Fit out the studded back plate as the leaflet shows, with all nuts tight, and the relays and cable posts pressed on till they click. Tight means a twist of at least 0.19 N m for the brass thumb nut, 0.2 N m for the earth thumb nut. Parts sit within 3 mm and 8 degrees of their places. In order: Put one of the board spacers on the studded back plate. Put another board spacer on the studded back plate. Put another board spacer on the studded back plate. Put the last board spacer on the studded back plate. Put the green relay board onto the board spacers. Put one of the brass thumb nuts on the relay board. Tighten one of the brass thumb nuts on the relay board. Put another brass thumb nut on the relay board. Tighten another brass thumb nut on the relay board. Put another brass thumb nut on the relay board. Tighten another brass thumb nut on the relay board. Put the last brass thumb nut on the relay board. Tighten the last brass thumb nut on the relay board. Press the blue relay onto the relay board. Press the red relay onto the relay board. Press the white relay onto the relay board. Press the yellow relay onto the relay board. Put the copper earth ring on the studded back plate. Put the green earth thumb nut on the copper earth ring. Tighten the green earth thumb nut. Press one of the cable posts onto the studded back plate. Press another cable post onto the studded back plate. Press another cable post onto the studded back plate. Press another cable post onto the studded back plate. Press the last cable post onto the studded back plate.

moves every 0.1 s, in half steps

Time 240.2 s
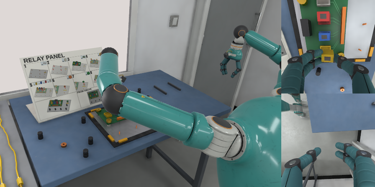C527 R636611552500600500442500581033t500474646i512525646m488525647e701583530 L475633477501600499552499414022t500519645i512480646m488480646e490584405

L492516509
L500506503501498502500
L501500502
hold
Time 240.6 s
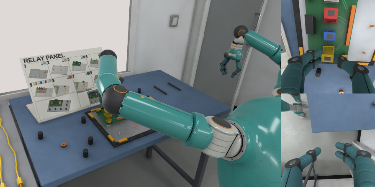C527 R636612552500600499442500581033t500474646i512525646m488525647e701583530 L473636478500600500558500419022t500519645i512480646m488480646e490585406

hold
L504502499
L506504498500498500500
L504508499
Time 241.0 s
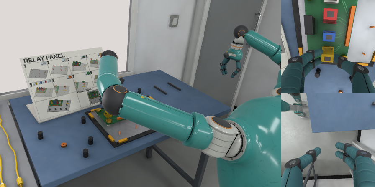C527 R636611552500600499442500581033t500474646i512525646m488525647e701583530 L474637478500600500559500419022t500519645i512480646m488480646e490585406

L502510499
L500510500
L500510500
L500510500
